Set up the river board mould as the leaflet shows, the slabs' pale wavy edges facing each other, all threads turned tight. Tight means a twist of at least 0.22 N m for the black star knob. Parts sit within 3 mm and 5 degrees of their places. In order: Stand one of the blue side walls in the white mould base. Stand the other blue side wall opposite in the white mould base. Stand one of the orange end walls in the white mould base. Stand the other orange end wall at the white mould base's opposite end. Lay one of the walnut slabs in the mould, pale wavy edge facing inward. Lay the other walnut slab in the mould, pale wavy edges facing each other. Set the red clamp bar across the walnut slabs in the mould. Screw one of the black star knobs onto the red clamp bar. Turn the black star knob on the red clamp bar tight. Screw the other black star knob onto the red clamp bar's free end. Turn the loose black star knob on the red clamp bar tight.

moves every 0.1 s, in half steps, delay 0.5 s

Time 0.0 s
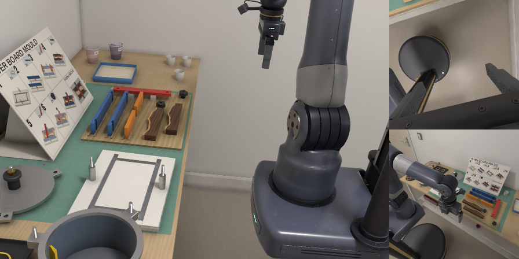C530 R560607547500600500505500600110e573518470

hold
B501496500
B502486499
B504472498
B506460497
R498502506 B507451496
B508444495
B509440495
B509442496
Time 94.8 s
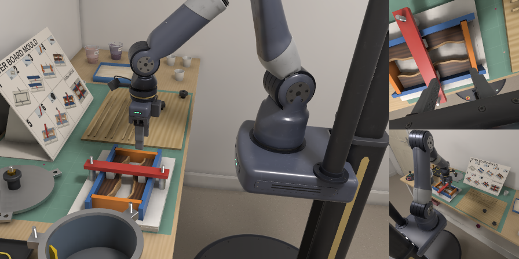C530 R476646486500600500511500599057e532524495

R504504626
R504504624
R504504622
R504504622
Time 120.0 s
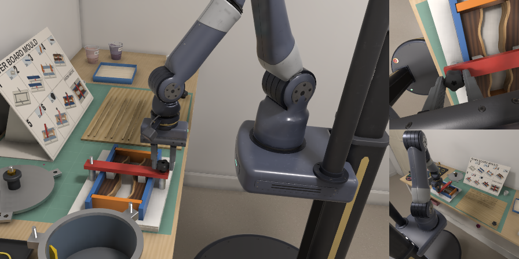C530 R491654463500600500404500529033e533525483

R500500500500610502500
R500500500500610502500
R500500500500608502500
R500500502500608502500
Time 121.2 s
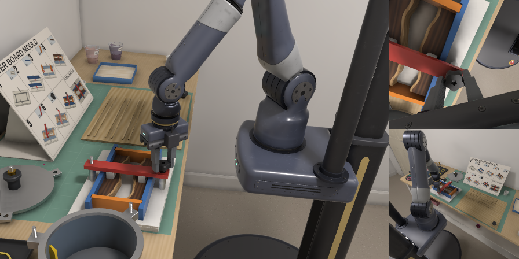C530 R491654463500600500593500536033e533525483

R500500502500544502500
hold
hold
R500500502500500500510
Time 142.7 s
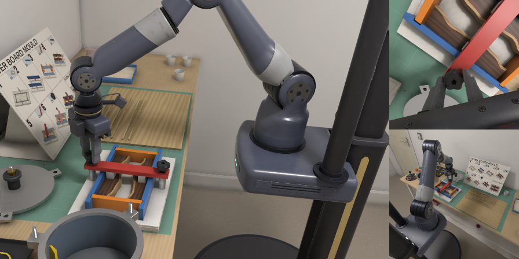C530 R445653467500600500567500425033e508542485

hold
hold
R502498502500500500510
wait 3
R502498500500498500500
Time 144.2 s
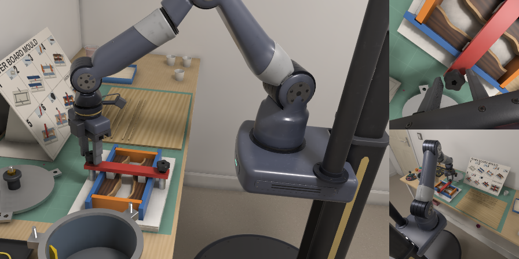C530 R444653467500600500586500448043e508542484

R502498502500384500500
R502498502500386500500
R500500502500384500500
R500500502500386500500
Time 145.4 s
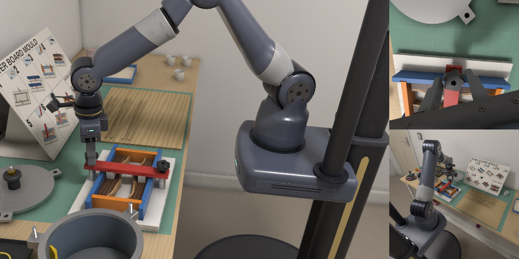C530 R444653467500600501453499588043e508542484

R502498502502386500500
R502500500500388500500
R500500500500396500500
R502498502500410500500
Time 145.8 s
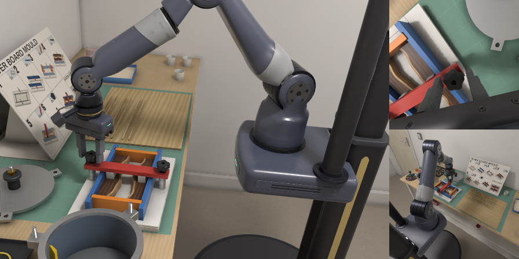C530 R444653467499600500402499520043e508542485

R502498502500434500500
R502498502500460500478
R502498502500480500500
hold
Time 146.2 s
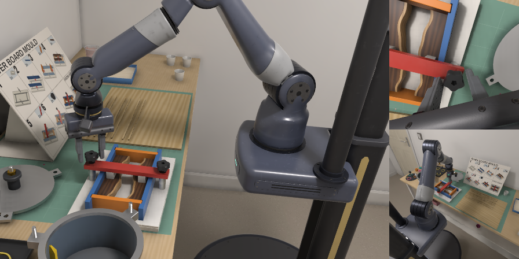C530 R444653467500600500419500441043e508542484

hold
R502498502500502500500
R500498502500522500500
R500498502500546500500
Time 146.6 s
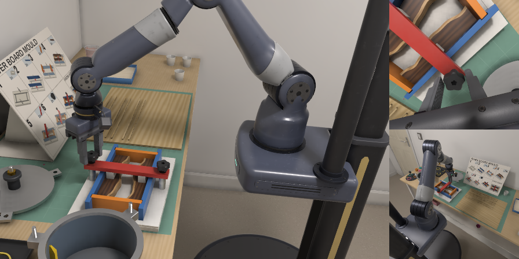C530 R445653467500600500445500416033e508542484

R500498502500574500500
R500498502500596500500
R500498502500606502500
R500498502500608502500
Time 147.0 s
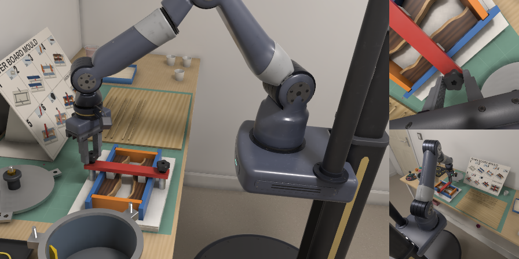C530 R445653467500600500440500420033e508542484

R500498502500608502500
R500498502498608502500
R500498502498608502500
R500498502500608502500
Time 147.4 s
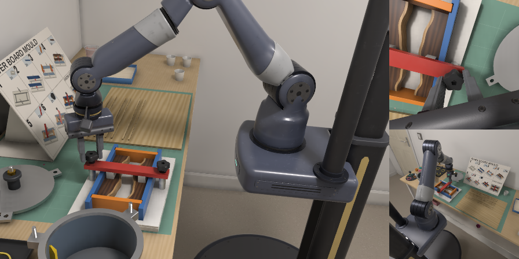C530 R445653467500600500403500475033e508542484

R500498502500586502500
R500498502500554502500
R500498502500540502500
R500498502500536502500
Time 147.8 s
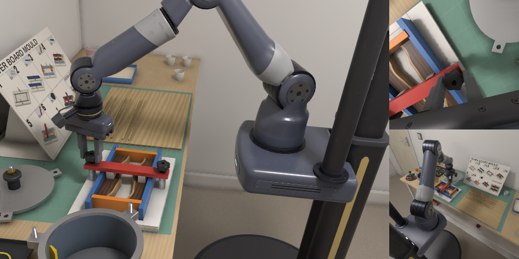C530 R445653467500600500416500554033e508542484

R500498502500536502500
R500498502500538502500
R500498502500560502500
R500498502500588502500
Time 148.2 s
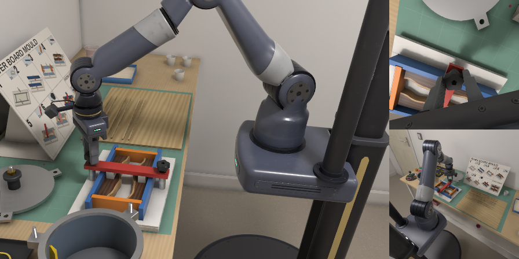C530 R445653467500600500452500588033e508543484

R500498502500606502500
R500498502500608502500
R500498502500610502500
R500498502500610502500
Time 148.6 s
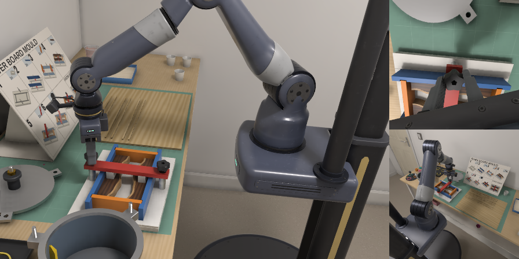C530 R445653467500600500485500599033e508543484

R502498502500608502500
R502498502502608502500
R502498502502610502500
R502498502500608502500
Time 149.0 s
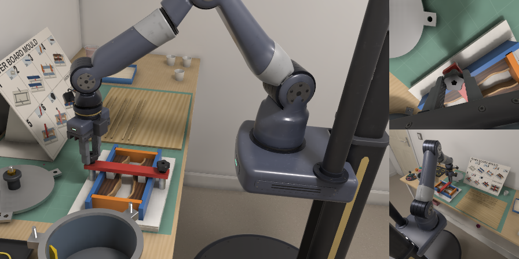C530 R445653467500600500562500578033e508543485

R502498502500608502500
R502498502500608502500
R502498502500590502500
R502498502500572502500
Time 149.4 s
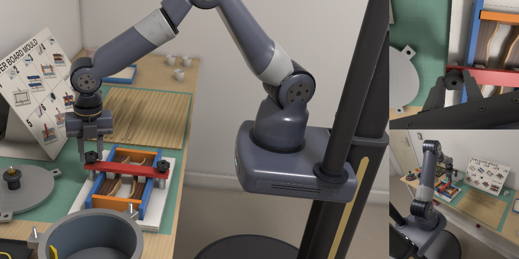C530 R445654467500600500600500507033e508542484

R502498502500544502500
hold
hold
R502498502500500502510
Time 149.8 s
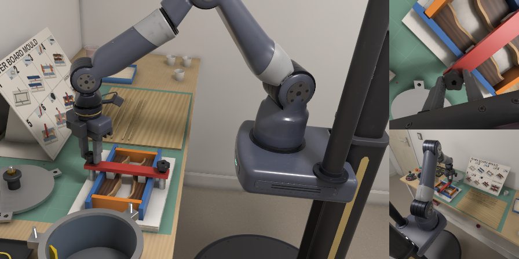C530 R445654467500600500577500436033e508543484

hold
hold
hold
R500498502500498500500
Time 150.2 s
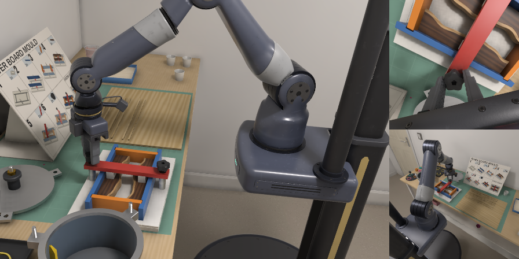C530 R445654467500600500563500422033e508543484

R500498502502478500500
R502498502502452500500
R502498500500424500500
R502498502500398500500
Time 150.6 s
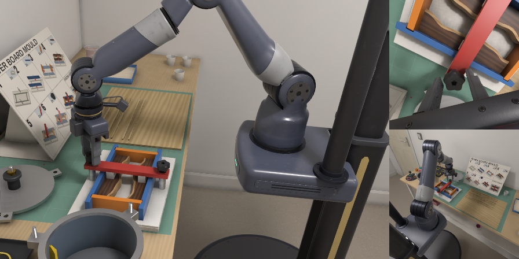C530 R445654467500600500563500422043e508542484

R502498502500388500500
R502498502500386500500
R502500502500386500500
R502500502500386500500
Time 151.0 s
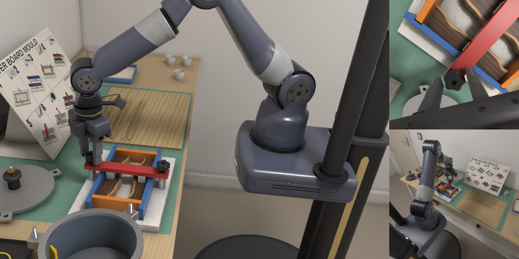C530 R445653467500600501585501448043e508542484

R502498502500386498500
R502498502502386498500
R500498502502386500500
R500498502500384500500
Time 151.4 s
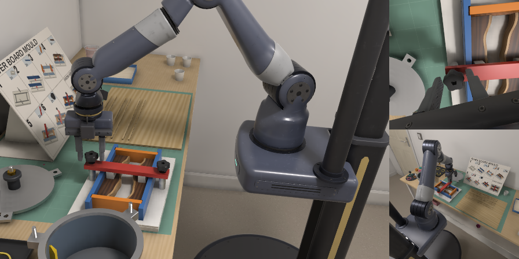C530 R445654467499600500595501531043e508542484

R502498502500384500500
R502498502500384500500
R502498500500386500500
R502498500500386500500
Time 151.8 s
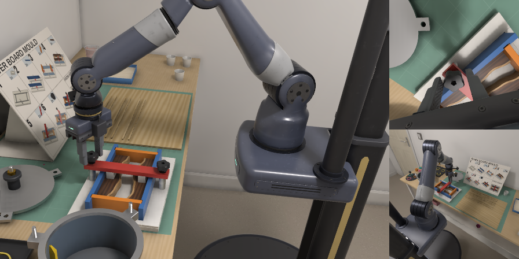C530 R445654467500600501538499593043e508542484

R502498502502386500500
R502498502502386500500
R500498500500384500500
R500498500500386498500
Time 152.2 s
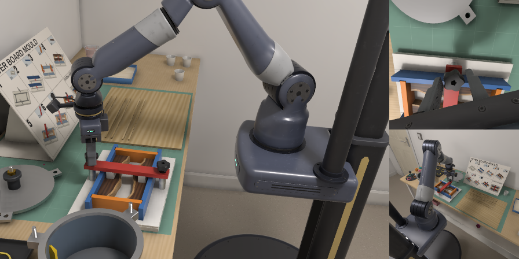C530 R444654467499600500452500588043e508542485

R502500502502388500500
R502500502500388500500
R502498502500398500500
R502498502500414500500
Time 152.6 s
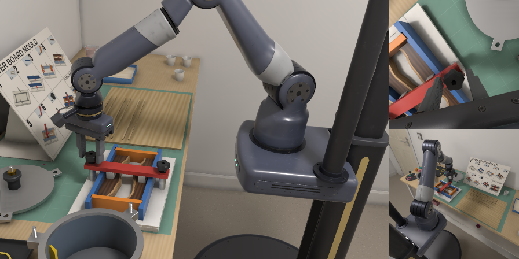C530 R444653467499600500402499519043e508542484

R502498500500434500500
R502498500500458500478
R502498502500478500500
hold
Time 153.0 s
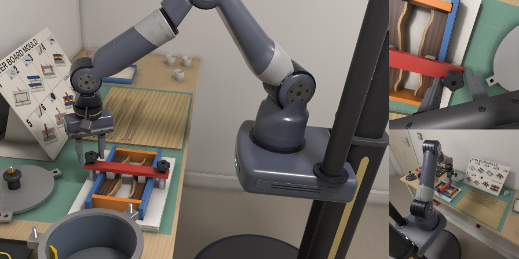C530 R444654467500600500419500441043e508543484

hold
R500498502500502502500
R500498502500522502500
R500498502500546500500
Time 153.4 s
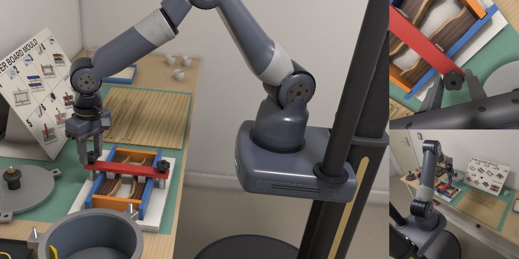C530 R445654467500600501445500416033e508543484

R500498502500574502500
R500498502498598502500
R500498502498608502500
R500498502498608502500
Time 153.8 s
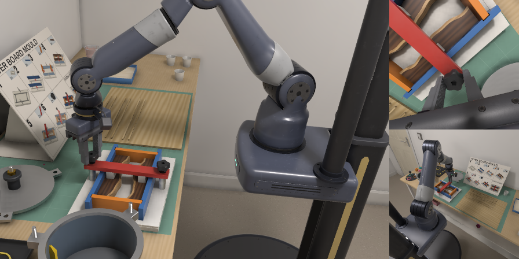C530 R445654467500600501440500420033e508543484

R500498502500610502500
R500498502500610502500
R500498502500608502500
R500498502500610502500
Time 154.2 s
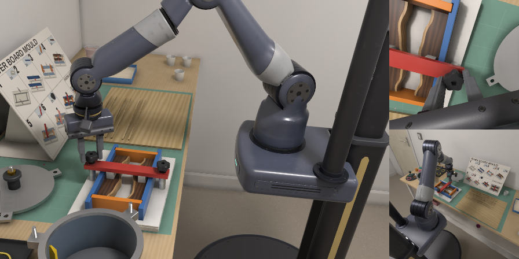C530 R445654467500600501403500475033e508543484

R500498502500608502500
R500498502500608504500
R500498502500608504500
R502498502500608502500
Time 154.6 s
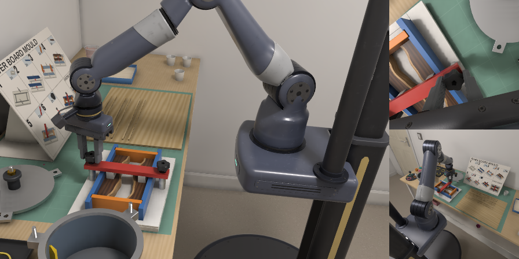C530 R445654467501600500416500555033e508543484

R502498502500608502500
R502498502500610502500
R502498502500608502500
R502498502500610502500
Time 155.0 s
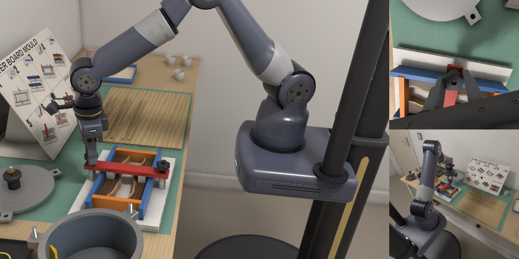C530 R445654467500600500484500599033e508543485

R502498502500608502500
R502498502500610502500
R502498502500608502500
R502498502500608502500
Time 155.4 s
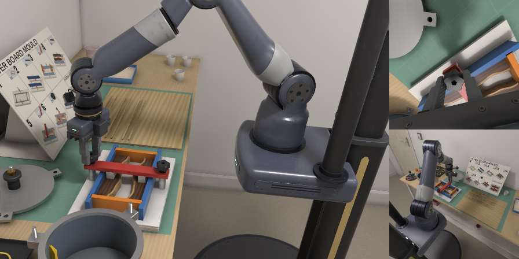C530 R445654467500600500562500578033e508542484

R502498502500608502500
R502498502500608502500
R502498502500592502500
R500498502500572502500
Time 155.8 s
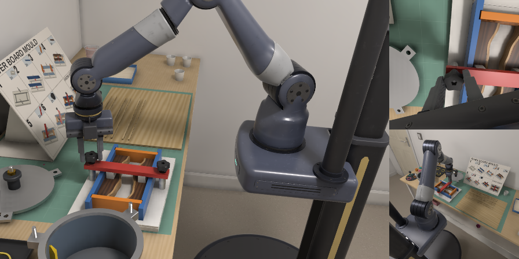C530 R445654467500600500600500507033e508543484

R500498502500542502500
R500498502500516502500
hold
hold
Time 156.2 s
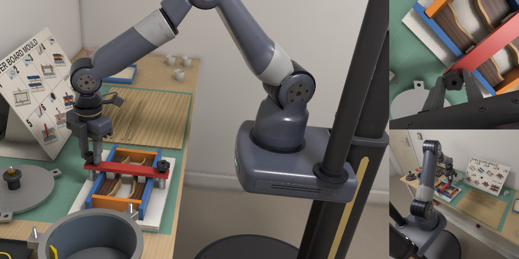C530 R445654467500600500576500435033e508543484

R502498502500500502510
hold
hold
hold
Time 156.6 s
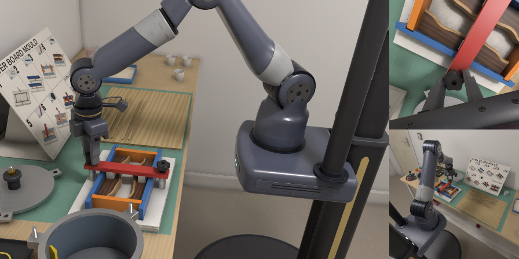C530 R445654467500600500562500422033e508543484

R502498500500490500500
R502498500500466500500
R500498502500440500500
R500498502502414500500
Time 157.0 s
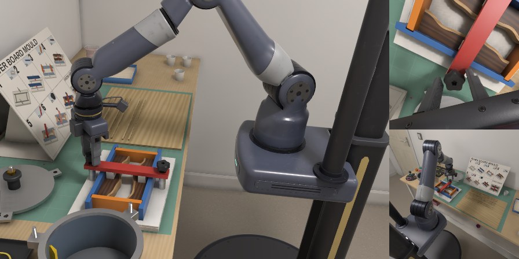C530 R445654467500600500562500422043e508542484

R502500502502398500500
R502500502500390500500
R502498502500390500500
R502498502500390500500
